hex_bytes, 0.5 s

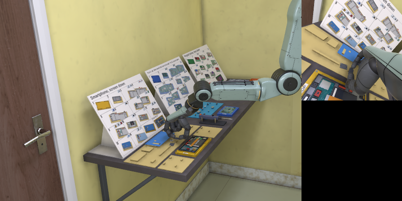R 66 627 1454, -1 100 0, -82 -1 58, 8, tips 23 36 129, 24 74 131, 8 53 78, -13 50 70. Base. Camera 649, -2 29 96, 100 9 0

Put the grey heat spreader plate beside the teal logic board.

94741D7B7800800800FFF800800800800800800800800800800800800800800800
